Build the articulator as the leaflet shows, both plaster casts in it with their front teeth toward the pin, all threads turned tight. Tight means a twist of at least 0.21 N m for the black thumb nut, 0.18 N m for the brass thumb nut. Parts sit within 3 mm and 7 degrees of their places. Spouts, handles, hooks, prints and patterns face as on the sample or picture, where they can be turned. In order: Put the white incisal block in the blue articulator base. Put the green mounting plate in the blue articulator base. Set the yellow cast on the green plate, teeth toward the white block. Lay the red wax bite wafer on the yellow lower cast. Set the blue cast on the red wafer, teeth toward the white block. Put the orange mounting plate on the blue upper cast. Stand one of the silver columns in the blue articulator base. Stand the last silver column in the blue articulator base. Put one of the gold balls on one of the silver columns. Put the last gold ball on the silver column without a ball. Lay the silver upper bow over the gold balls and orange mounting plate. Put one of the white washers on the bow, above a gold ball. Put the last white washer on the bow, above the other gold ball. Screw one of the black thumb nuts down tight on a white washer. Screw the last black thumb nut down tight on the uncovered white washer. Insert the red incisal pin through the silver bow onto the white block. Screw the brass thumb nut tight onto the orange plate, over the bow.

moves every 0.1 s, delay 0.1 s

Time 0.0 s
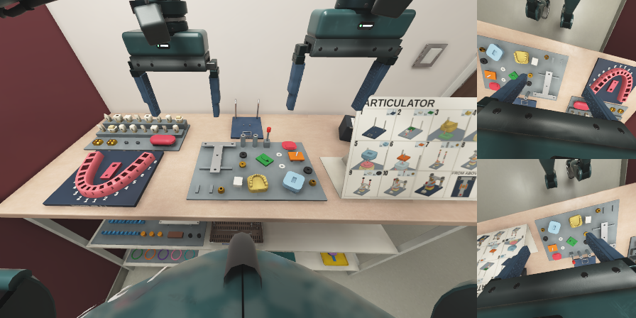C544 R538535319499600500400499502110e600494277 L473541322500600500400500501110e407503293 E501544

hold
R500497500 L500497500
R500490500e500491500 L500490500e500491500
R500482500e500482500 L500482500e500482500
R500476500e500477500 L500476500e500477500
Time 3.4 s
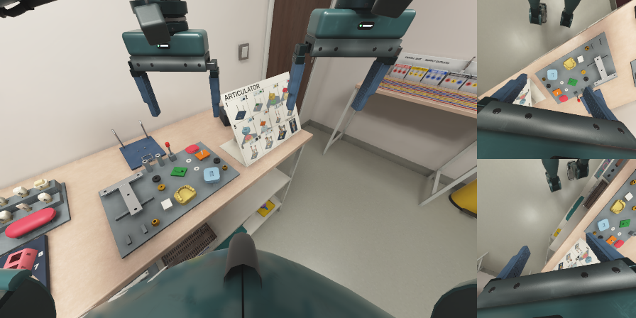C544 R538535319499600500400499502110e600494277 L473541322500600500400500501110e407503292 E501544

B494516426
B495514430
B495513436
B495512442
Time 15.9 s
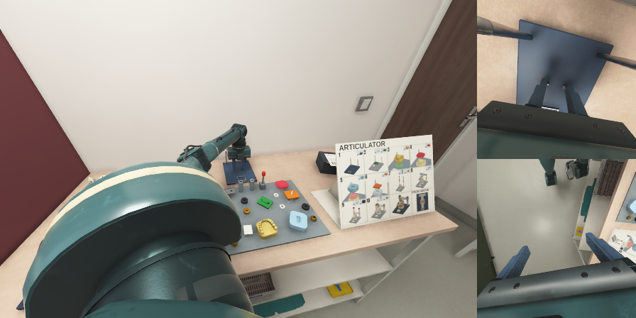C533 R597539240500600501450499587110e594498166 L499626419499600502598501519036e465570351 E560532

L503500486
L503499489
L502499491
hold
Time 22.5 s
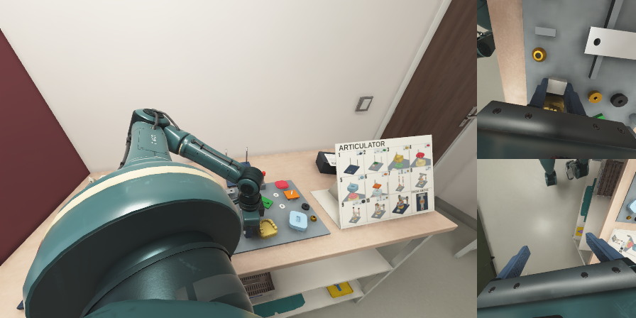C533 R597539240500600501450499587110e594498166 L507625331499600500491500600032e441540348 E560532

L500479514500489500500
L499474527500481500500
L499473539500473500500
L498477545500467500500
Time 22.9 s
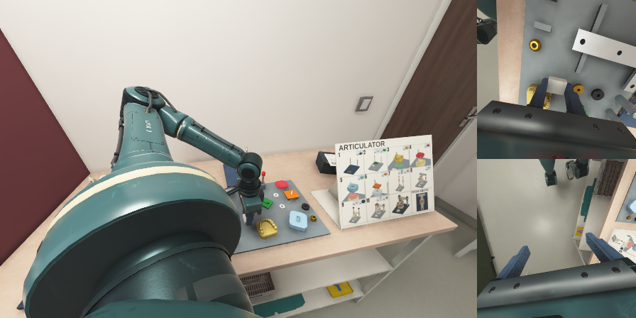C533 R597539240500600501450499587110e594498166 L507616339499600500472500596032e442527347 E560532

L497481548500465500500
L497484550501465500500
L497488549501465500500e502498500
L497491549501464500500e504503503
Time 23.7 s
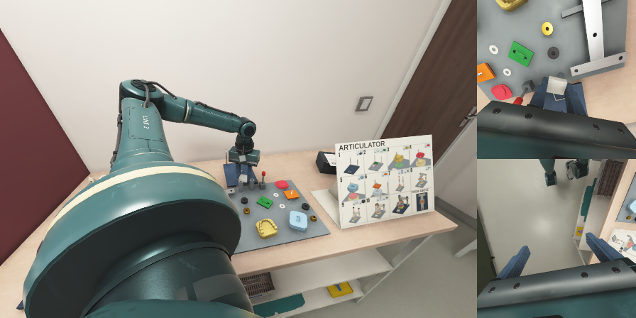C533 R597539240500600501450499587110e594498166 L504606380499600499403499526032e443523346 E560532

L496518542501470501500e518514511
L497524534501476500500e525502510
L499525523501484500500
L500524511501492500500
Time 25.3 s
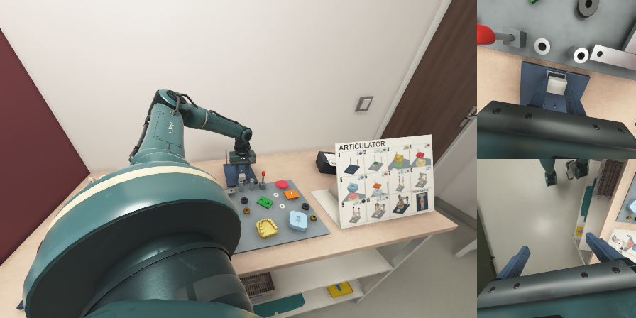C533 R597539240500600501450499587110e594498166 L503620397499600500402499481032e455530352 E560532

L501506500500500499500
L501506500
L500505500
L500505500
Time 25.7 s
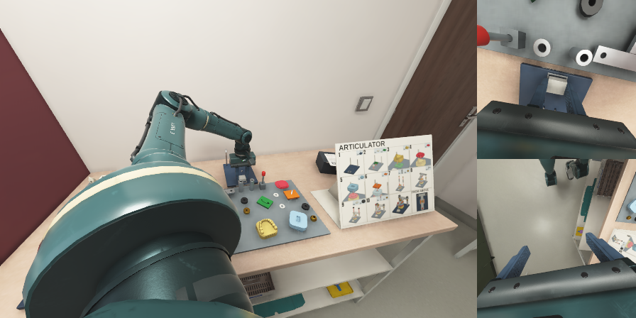C533 R597539240500600501450499587110e594498166 L503623397499600500402499481032e456530353 E560532

L500505500
L500504500
L500502500
hold
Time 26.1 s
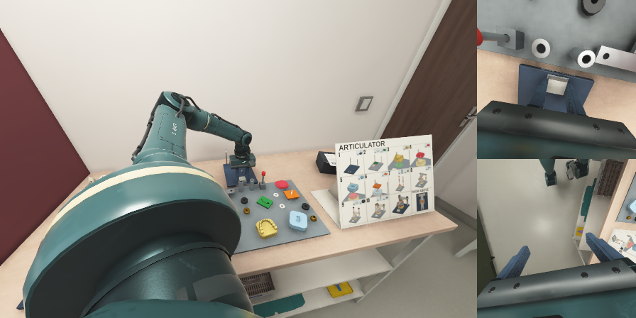C533 R597539240500600501450499587110e594498166 L503625397499600500402499481032e457531353 E560532

hold
L500501500500500500512
hold
hold
hold
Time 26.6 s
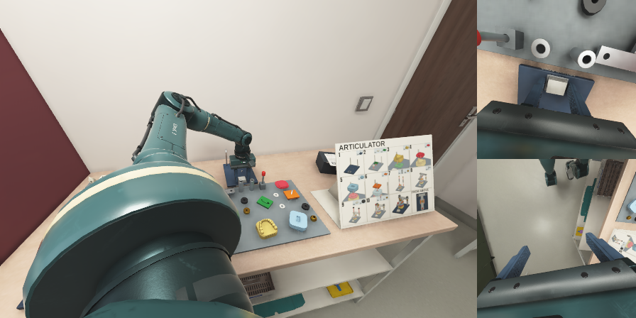C533 R597539240500600501450499587110e594498166 L503625397499600500402499481044e457531353 E560532

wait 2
L500494500
L500486499
L500474494500503500500
L501466487500507500523
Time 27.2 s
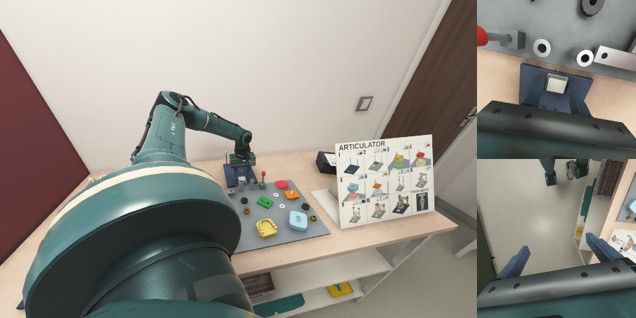C533 R597539240500600501450499587110e594498166 L503622397499600500402499481044e455530353 E560532

L503468475500513500500e474496490
L505475463500519501500e477495490
L512486456500525501500e487493493
L519495455500528500500
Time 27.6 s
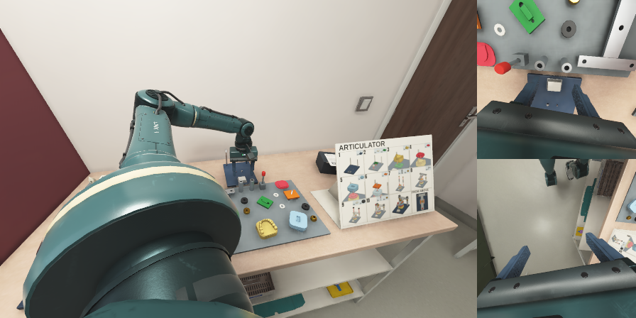C533 R597539240500600501450499587110e594498166 L504611390500600500400500494064e446529349 E560532

L526505459499529500500
L532511465499528500500e524494508
L535518472500526500500
L536521478500523500500
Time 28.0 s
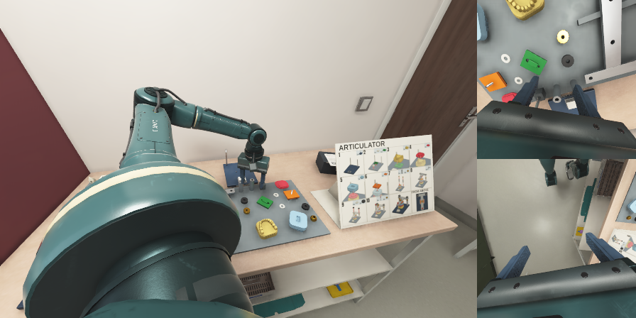C533 R597539240500600501450499587110e594498166 L515611370499600500408499539067e449527350 E560532

L527522486499515500500
L516519494499508499500
L507513499
L502507500
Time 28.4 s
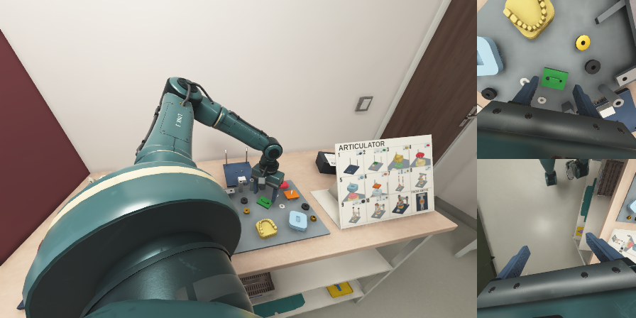C533 R597539240500600501450499587110e593498166 L525620364498600500420499560067e464523353 E560532

hold
hold
L500500501
hold
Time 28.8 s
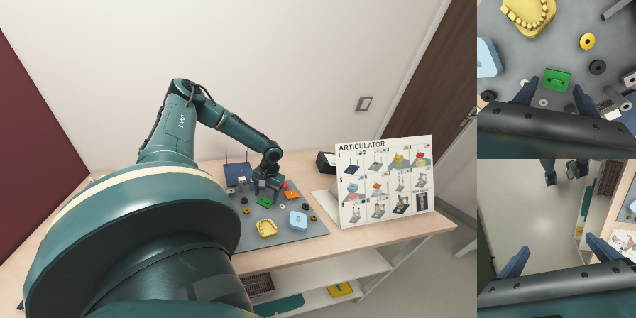C533 R597539240500600501450499587110e594498166 L526621364499600500420499560067e466524353 E560532

hold
L500504500
L500509500
L501513500
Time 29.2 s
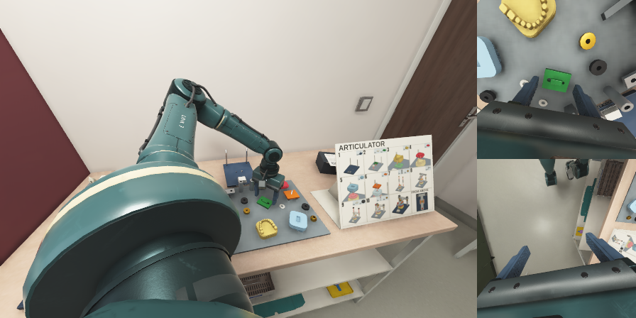C533 R597539240500600501450499587110e594498166 L526622364499600500420499560067e466524353 E560532

L501513500
L500509500
L500504500
L500501501
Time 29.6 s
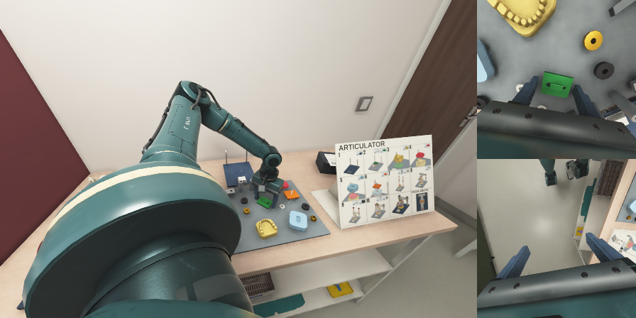C533 R597539240500600501450499587110e594498166 L526627364499600500420499560067e469525354 E560532

hold
hold
L500500500500500500478
hold
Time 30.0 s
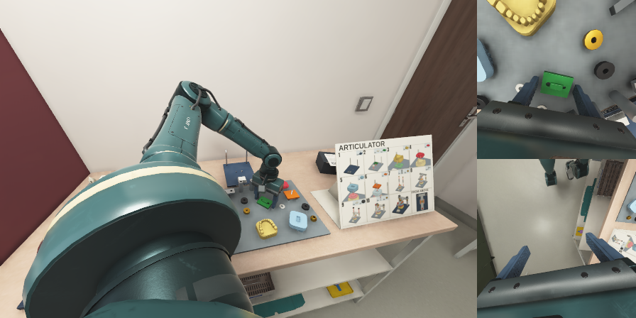C533 R597539240500600501450499587110e594498166 L526627364499600500420499560067e469525354 E560532

hold
hold
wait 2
L500494500500500500490
L499485500
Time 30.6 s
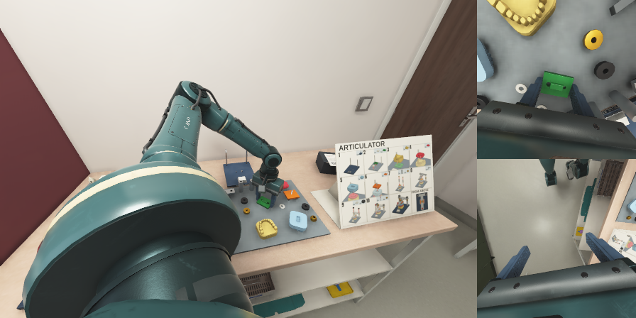C533 R597539240500600501450499587110e594498166 L526627364499600500420499560053e469525354 E560532

L494471501500498500500
L487461504500496500500
L477459509501493500500
L469464513500490501500e447528491
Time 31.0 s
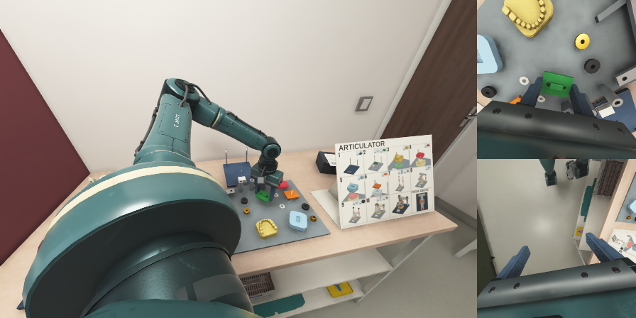C533 R597539240500600501450499587110e594498166 L524616365500600500418500558052e460523352 E560532

L470476514500489501500e453552493
L474487515500490501500
L478493515500490501500e479578490
L478494516500489501500e490566489
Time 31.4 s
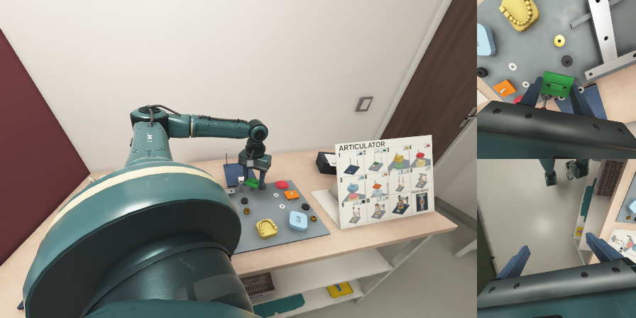C533 R597539240500600501450499587110e594498166 L513605371500600501411499546052e441543349 E560532

L471497525500485501500e493541489
L468501537500481501500e494520492
L473508546500478501500e499498500
L482512549500479501500e505482507
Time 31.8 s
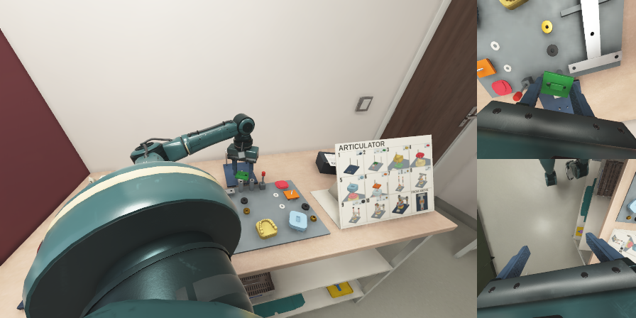C533 R597539240500600501450499587110e594498166 L502603381500600500404500526052e438563345 E560532

L491512542501483500500e510480510
L497510533501487500500e513491508
L499510528501490500500e517506507
L501510526501491500500
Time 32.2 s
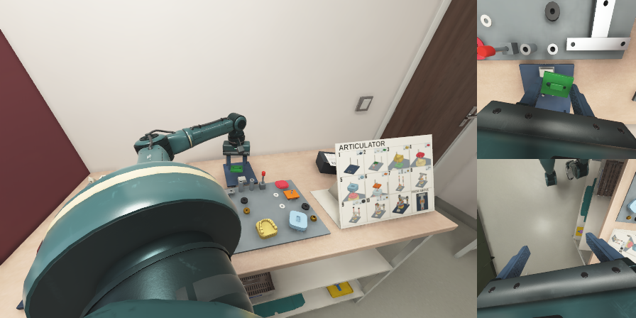C533 R597539240500600501450499587110e594498166 L497608397499600499400499502052e441557348 E560532

L504516530501490500500
L508522537501488500500
L509525532500490500500
L507524520501494500500
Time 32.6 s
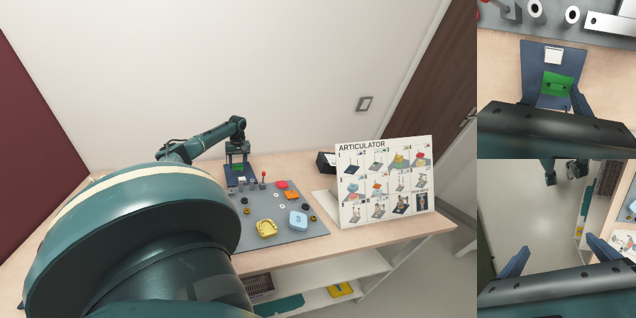C533 R597539240500600501450499587110e594498166 L498615410499600500401499487052e454566350 E560532

L502517510501497501500
L500509504
L500503501
hold
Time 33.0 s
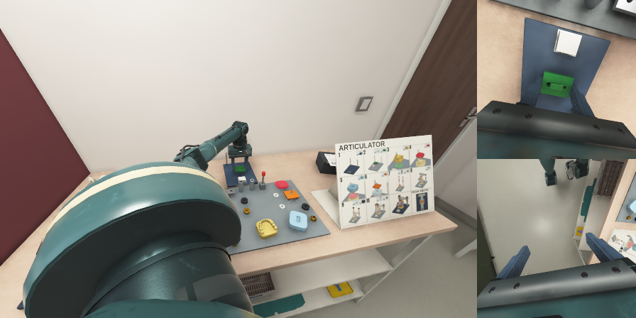C533 R597539240500600501450499587110e594498166 L500622416499600500402499481052e463570351 E560532

L499500500
hold
hold
L500500500
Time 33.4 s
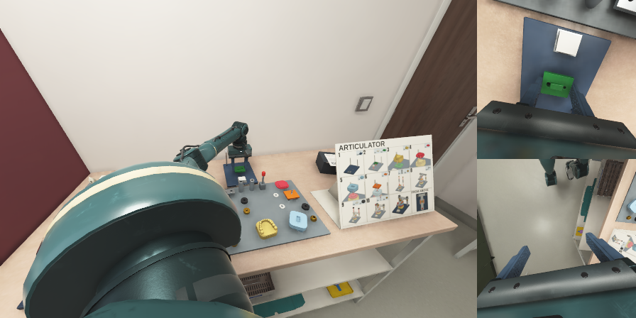C533 R597539240500600501450499587110e594498166 L500622416499600500402499481052e463570351 E560532

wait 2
L500501500
L499503500
L499504500
L500504500
L500504500
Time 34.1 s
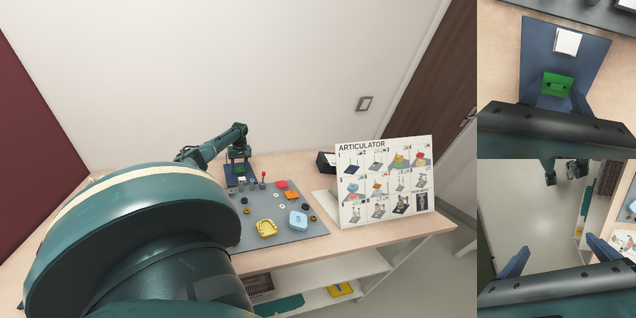C533 R597539240500600501450499587110e594498166 L500624416499600500402499481052e463570351 E560532

L500505500
L500505500
L500504500
L500503500
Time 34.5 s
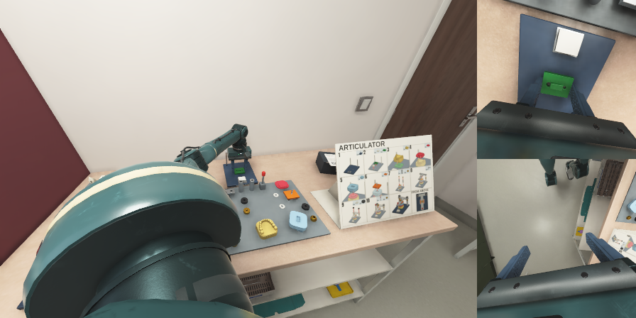C533 R597539240500600501450499587110e594498166 L500625416499600500402499481052e463571351 E560532

L500502500
hold
hold
L500501500500500500512
hold
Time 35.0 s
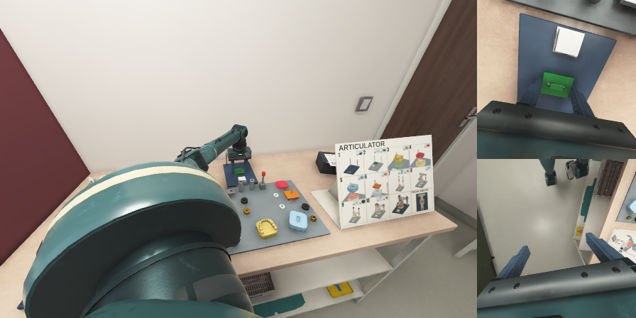C533 R597539240500600501450499587110e594498166 L500626416499600500402499481052e463571351 E560532

hold
hold
hold
hold
L500493500
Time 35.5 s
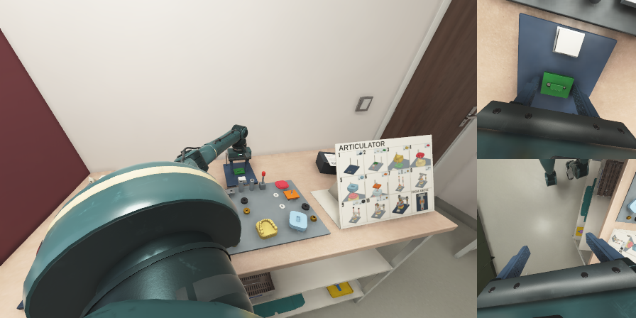C533 R597539240500600501450499587110e594498166 L500626416499600500402499481064e463571351 E560532

L500484498
L502471491
L505463481500499500513
L509463468
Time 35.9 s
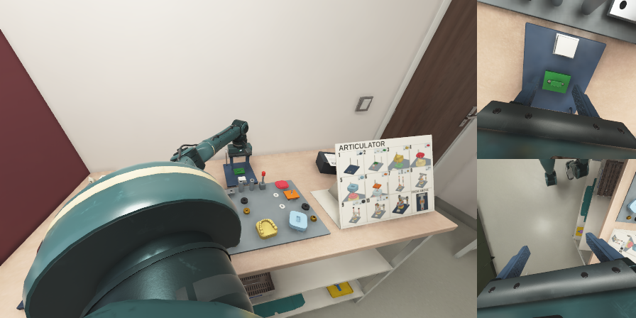C533 R597539240500600501450499587110e594498166 L500620414499600500402499481064e461569351 E560532

L512470457500499500500
L514478450500498500500e471484495
L514483447499498500500
L515488445499498500500
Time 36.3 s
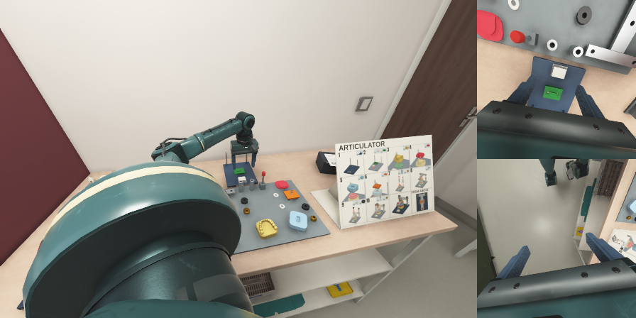C533 R597539240500600501450499587110e594498166 L506606395499600501402499478077e449564349 E560532

L515492445499498499500
L515495445499498499500
L516498444499498500500
L516501444499498500500e499500500
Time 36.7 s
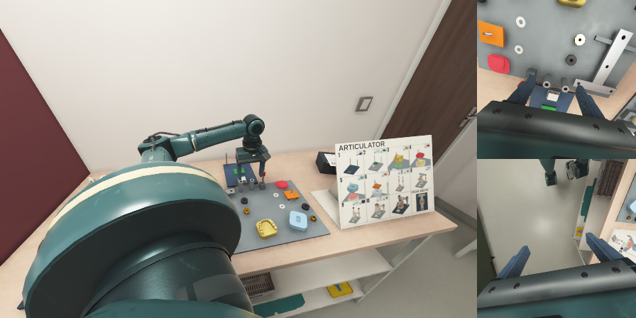C533 R597539240500600501450499587110e594498166 L512603373499600501403499476077e442558348 E560532

L516504444499498499500e503502501
L516507446499498499500e509513501
L516511446499498500500e516526501
L515517449499498500500e518525501
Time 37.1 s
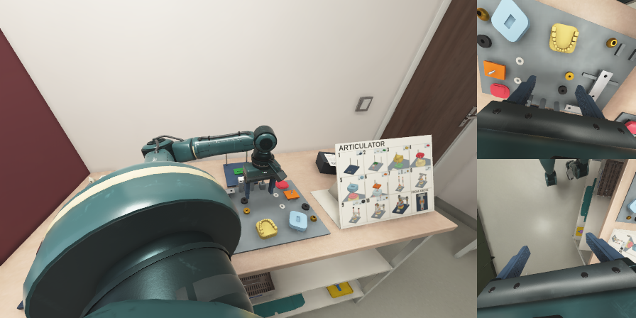C533 R597539240500600501450499587110e594498166 L518605350499600501404499473077e444561348 E560532

L514523454e518525499
L509526469
L505524484
L501518494
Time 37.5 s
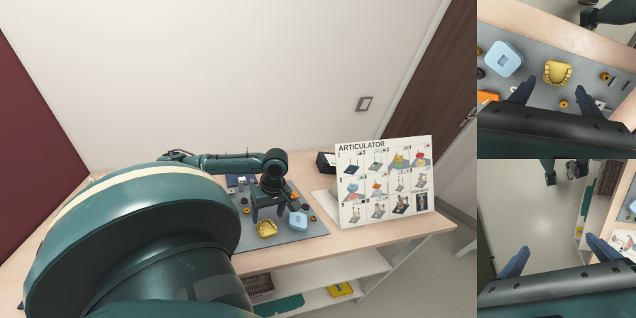C533 R597539240500600501450499587110e594498166 L523614334499600501404499472077e451571348 E560532

L501509498
L500503500
hold
hold
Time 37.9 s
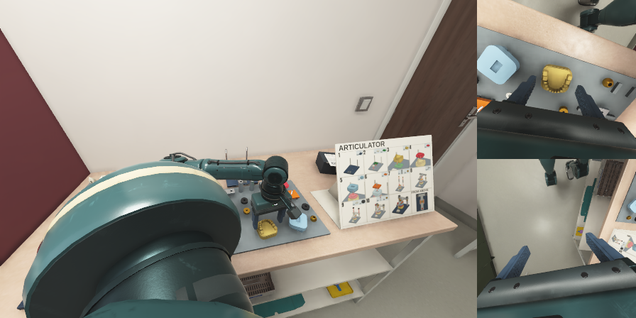C533 R597539240500600501450499587110e594498166 L523618333499600500404499472077e451573347 E560532

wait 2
L500507501500498500500
L500514501
L500519501
L500520500
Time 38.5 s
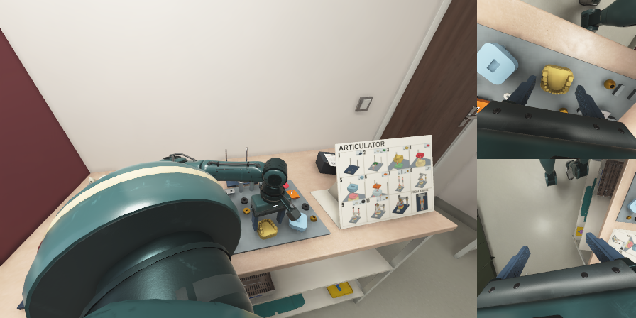C533 R597539240500600501450499587110e594498166 L523620333499600500404499470077e450574346 E560532

L500515500
L500508500
hold
hold
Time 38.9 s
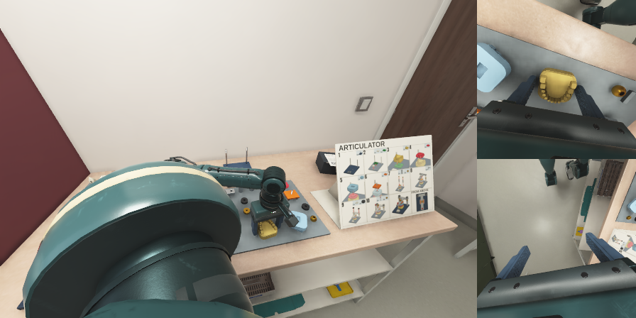C533 R597539240500600501450499587110e594498166 L523627333499600500404499470077e450576345 E560532

L500500500500499500479
hold
L500500500500500500500
hold
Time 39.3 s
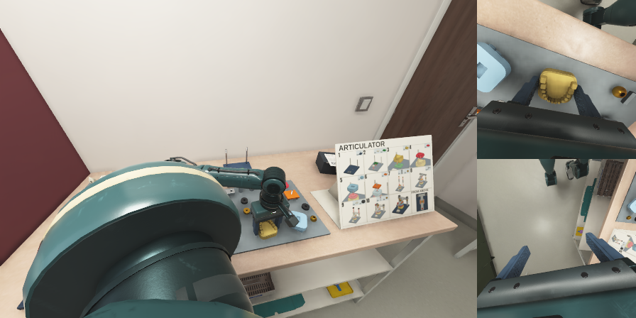C533 R597539240500600501450499587110e594498166 L523627333499600500405499470064e450576345 E560532

hold
hold
L500500500500500500492
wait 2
L500493500500501500500
L499485503500503500500
L497477512500513499500
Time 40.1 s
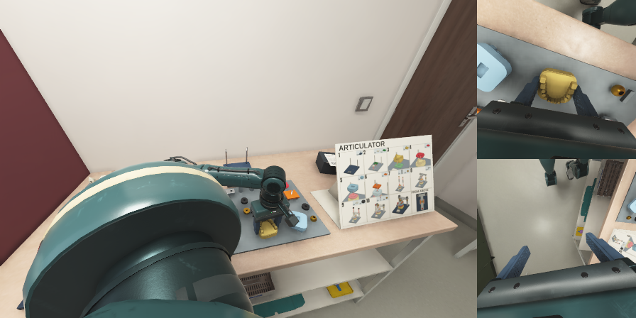C533 R597539240500600501450499587110e594498166 L523625333499600500404499471063e450576345 E560532

L494473522500524500500
L493476530500532500500
L492481532500536500500
L491486533500537500500
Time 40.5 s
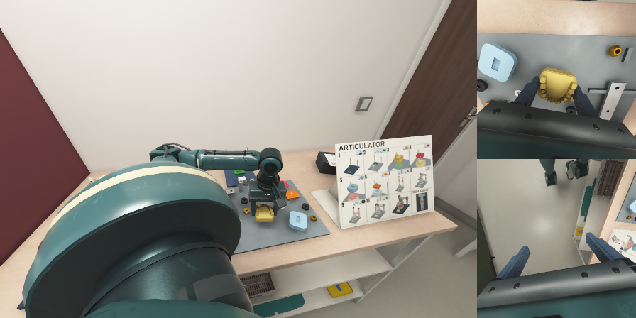C533 R597539240500600501450499587110e594498166 L521615343500600500400500507063e447566348 E560532

L491488533501537499500
L492491533501537499500
L492492533501537500500
L492493533501537500500
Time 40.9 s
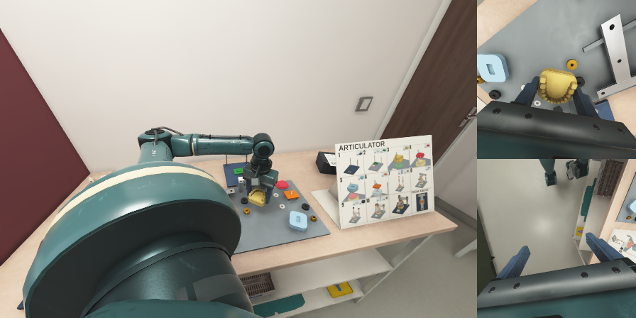C533 R597539240500600501450499587110e594498166 L517611357500600500418500557063e443554349 E560532

L491494532500538500500
L490495532500538500500
L491496532501537500500
L491497532501537500500
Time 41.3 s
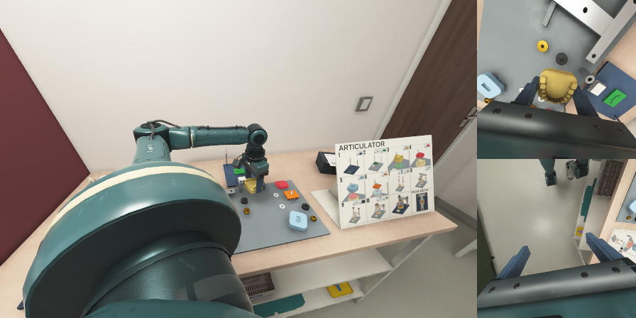C533 R597539240500600501450499587110e594498166 L513609370501600500458500591063e441549349 E560532

L491498532501538500500
L491498532500538500500
L491499532501538501500
L491500532501537501500
